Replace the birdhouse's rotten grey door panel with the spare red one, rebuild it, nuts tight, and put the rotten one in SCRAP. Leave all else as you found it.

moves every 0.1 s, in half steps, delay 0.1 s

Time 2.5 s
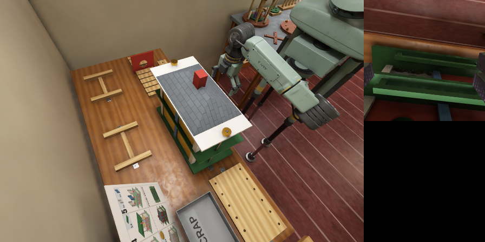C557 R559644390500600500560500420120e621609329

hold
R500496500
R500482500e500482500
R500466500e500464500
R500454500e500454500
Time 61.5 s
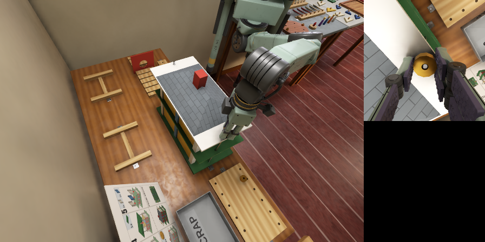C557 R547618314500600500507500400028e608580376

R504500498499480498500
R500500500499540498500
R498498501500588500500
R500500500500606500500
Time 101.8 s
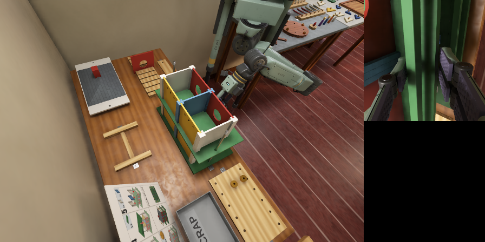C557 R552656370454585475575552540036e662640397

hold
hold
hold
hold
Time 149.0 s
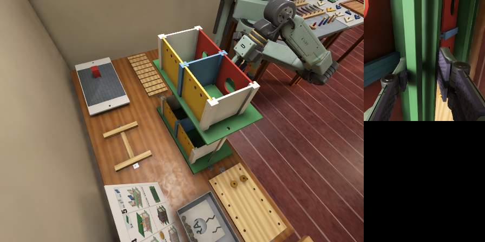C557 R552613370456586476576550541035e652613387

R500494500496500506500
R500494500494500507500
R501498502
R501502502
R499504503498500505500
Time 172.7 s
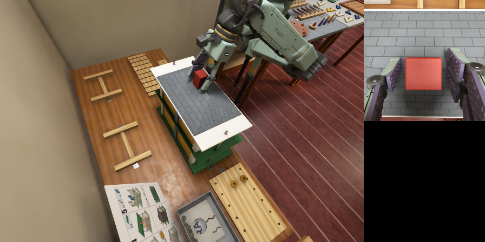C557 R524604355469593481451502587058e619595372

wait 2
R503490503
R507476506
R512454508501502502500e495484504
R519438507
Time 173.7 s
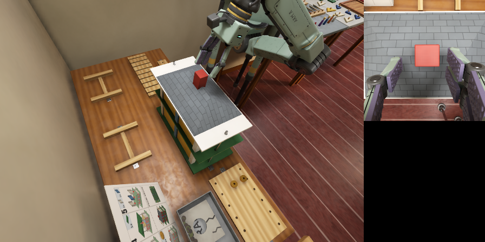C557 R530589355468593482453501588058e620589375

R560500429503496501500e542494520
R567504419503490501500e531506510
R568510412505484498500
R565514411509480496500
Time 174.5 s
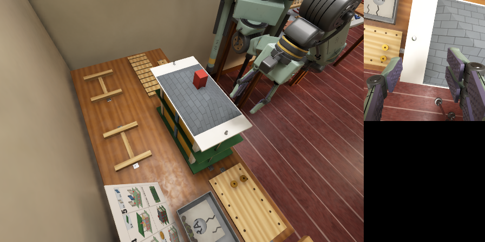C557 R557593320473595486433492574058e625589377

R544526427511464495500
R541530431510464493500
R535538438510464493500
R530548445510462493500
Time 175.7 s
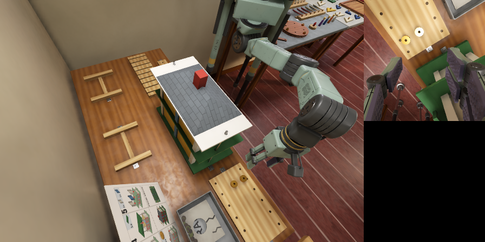C557 R573632291495600497400495498058e615603368

R501610493504476494500
R499610494503482497500e511560491
R500610496501488497500e512564492
R498606496499494498482
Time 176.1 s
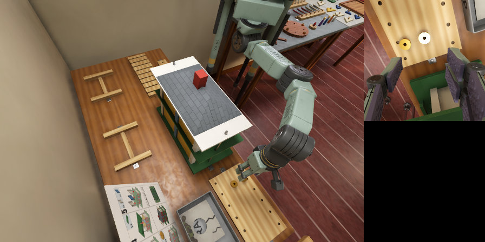C557 R573657289500600500402500481058e617615367

R499596498500496500500
R499580498
R499558498
R498534501
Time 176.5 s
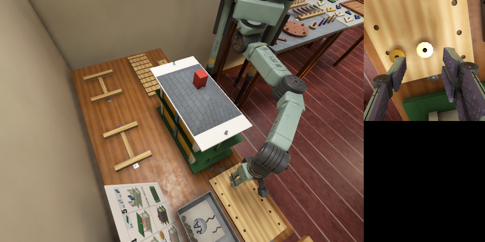C557 R573675289500600500402500479044e618623366

R500514500
hold
hold
R500500500
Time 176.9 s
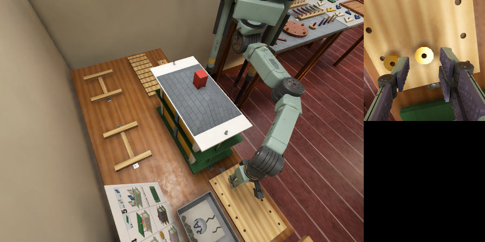C557 R573679289500600500402500479040e619626366

hold
R500510500
R498520501
R498532501
R500540500
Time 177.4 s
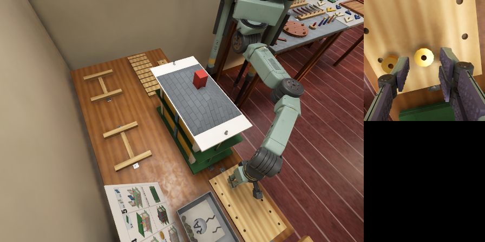C557 R572682289500600500402500479040e619627366

R500536500
R500526500
R500512500
hold
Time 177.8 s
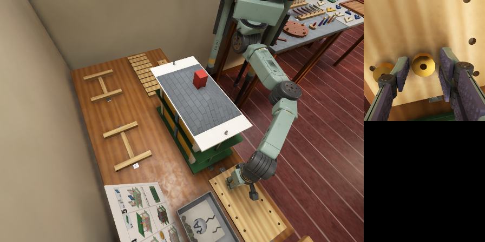C557 R573689289500600500402500479040e619630367

hold
R500500500500500500482
hold
hold
hold
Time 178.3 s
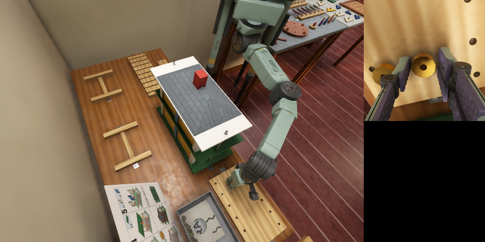C557 R573689289500600500402500479029e619630367

hold
hold
hold
R500500500500500500493
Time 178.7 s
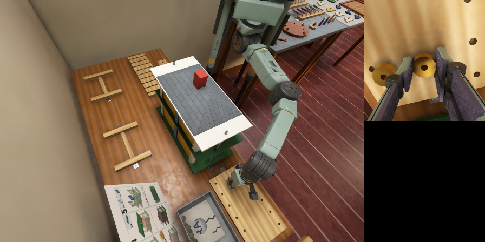C557 R572689289500600500402500479028e619630367

R500500500500500500504
hold
hold
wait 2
R500490500500498500500
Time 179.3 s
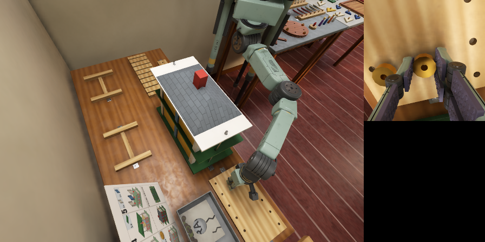C557 R572689289500600500402500479027e619630367

R500480500500492500500
R500464500500484500500
R500448500500478500500
R500432500500472500500
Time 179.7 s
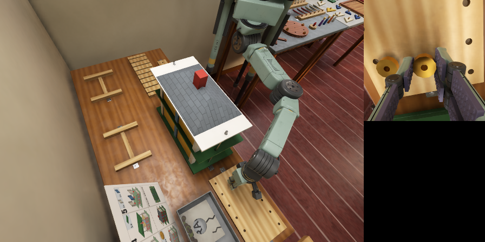C557 R573684289500600500404500471027e619628367

R500422500500466500500
R498420501500464500500
R496416502500464500500
R497420503500466500500
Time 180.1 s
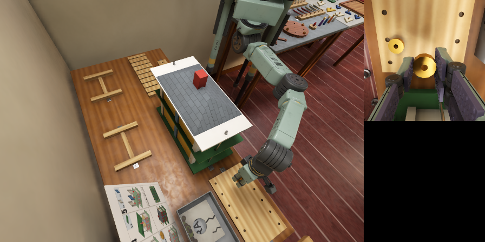C557 R572664289500600499417500445027e617618366

R495420504502464499500
R492420506502464499500
R490420507500464500500
R489422509500466500500
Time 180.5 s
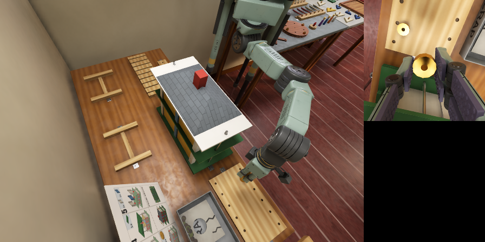C557 R571649290500600500432500427027e614611367

R487420510500464500500
R483422512500464500500
R481424515500466500500
R481422515500464500500
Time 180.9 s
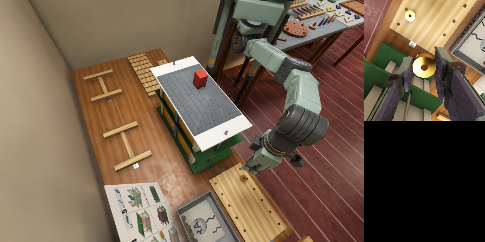C557 R567630293500600500458500409027e608599368

R481422515500464500500
R478430519500466500500
R476438524500464500500
R470448531500464500500
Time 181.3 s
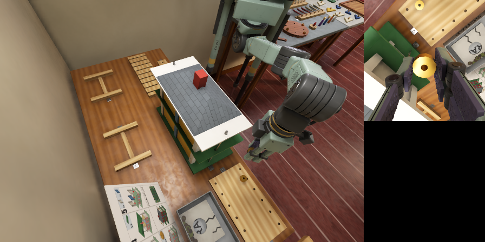C557 R562614297500600500484500401027e601591370

R462458537500464500500e494470511
R455470547502466499500e503474512
R454482549502466499500
R458492548500468500500
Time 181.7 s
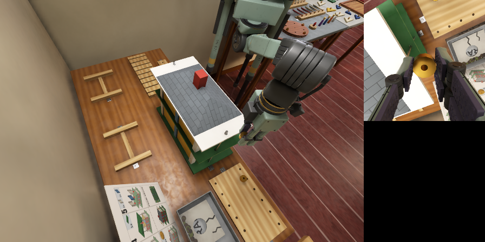C557 R553607307501600500511500401027e601585373

R464500541501474502500
R476512529501484502500
R485526516501490502500
R492530506
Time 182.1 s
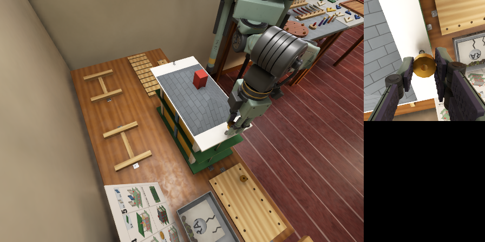C557 R548608313500600499524499403027e604585373

R497524503
R501512502
hold
hold
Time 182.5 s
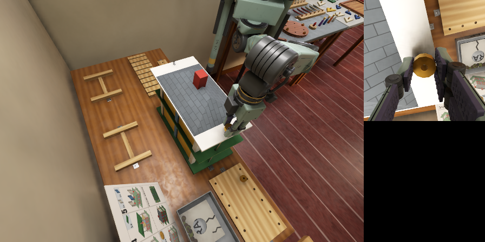C557 R547613314500600500525500403027e607588372

R499502498
R499506498
R499510498501500497500
R500510500
R498510501
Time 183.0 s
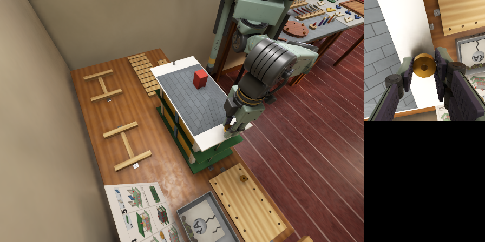C557 R547614314501600500525500403027e606589372

R500510500
R500510500
R500510500
R500510500
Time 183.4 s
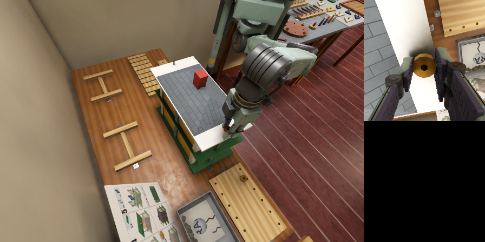C557 R547616314501600500525500403027e607589371

R500512500
R500512500
R500516500
R499500498
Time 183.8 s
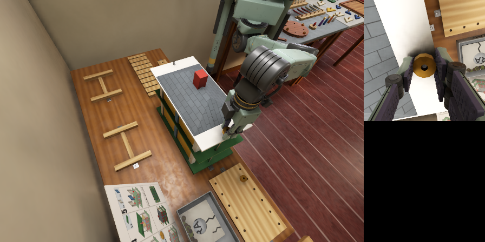C557 R547617314500600500525500403027e608590371

hold
hold
hold
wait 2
R502500499501546502500
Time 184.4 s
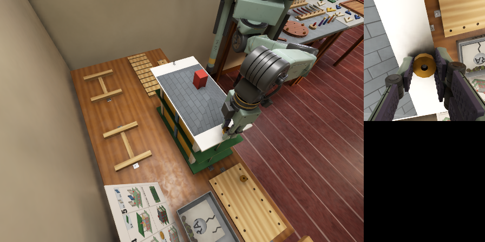C557 R547617314501600500525500403027e607590371

R502500499501592502500
R500500500500610500500
R499500498500610500500
R499500498502610499500
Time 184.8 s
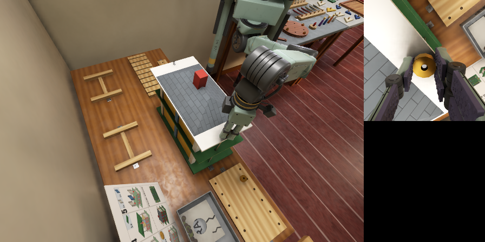C557 R547617314500600500471500404027e608591371

R500500500500610500500
R502500499500610500500e501494502
R502500499500612500500
R502500499500612500500
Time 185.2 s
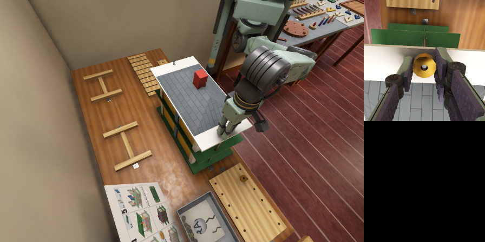C557 R547617314500600500406500466027e608592371

R500500500502612499500
R500500500500610500500
R500500500500612500500e502492504
R502500499502610499500
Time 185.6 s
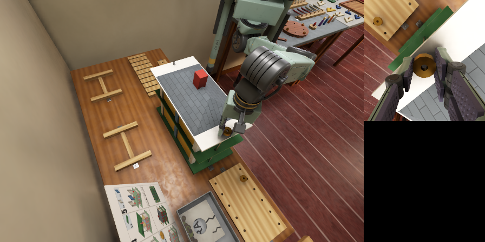C557 R547618314500600500412500548027e607592370

R502500499500610500500
R502500499500610500500
R502500499502610499500
R500500500500612500500e501494502
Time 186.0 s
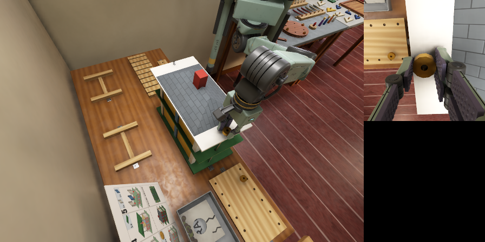C557 R547618314500600500466500594027e607593370

R502500499500610500500e504488505
R502500499502612499500
R501502497502612499500
R501500497500608500500
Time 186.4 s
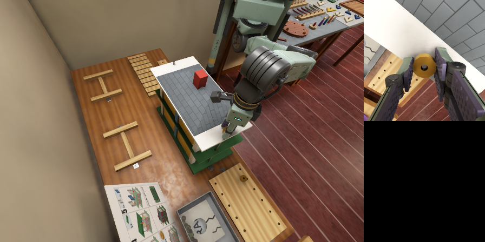C557 R547618314500600500557500582027e607593370

R501500497500608500500e501496502
R501500497500610500500e500488504
R501502497500610500500
R501502497500612500500
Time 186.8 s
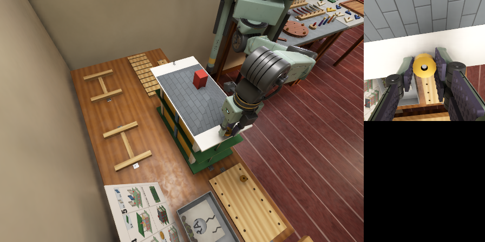C557 R547618314500600500597500524027e608592371

R501502497500604500510
R501502497500566500500
R500502500500518500500
R498500501500460500500
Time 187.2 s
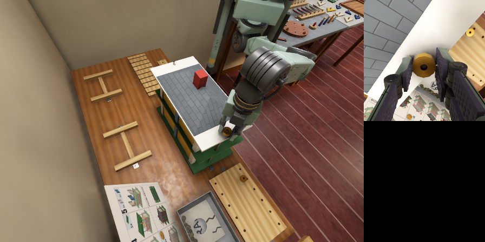C557 R547618313500600500590500456036e608593370

R500498500500414500500
R500500500500394500500
R500500500500388500500
R500500500500390500500
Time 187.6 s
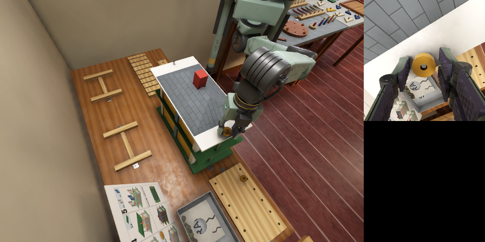C557 R547618314500600500598500517037e608591371

R500500500500390500500
R500500500500390500500
R500500500500390500500
R500500500499388498500
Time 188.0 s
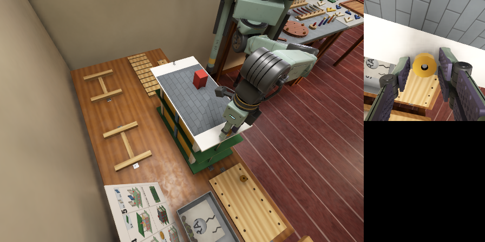C557 R547618314500600500562500578037e608590372

R500500500499390498500
R500500500498390501500
R500498500498392501500
R500498500500388500500
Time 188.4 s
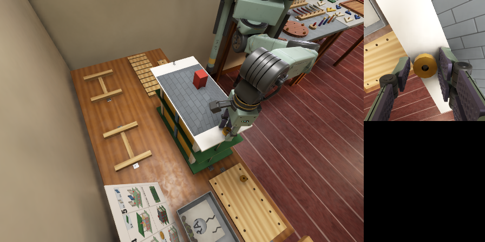C557 R547618314500600500473500596037e608586373

R500500500500388500500
R500500500500390500500
R500500500498390501500
R500500500500388500500
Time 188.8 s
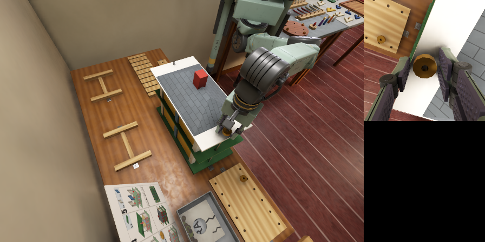C557 R547618314500600500416500554037e608584374

R500500500500390500500
R500500500500388500500e501496502
R501500502500390500500
R500500500500390500500e501496502
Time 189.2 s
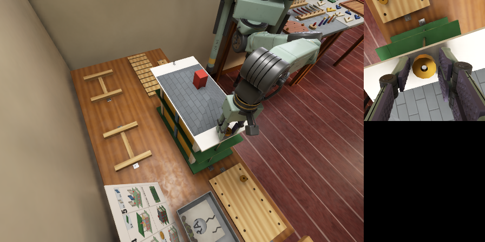C557 R547618314500600500404500474037e608581376

R500500500499388498500e499504498
R500500500499388498500
R500500500500388500500e500502500
R500498500498392501500e502502499
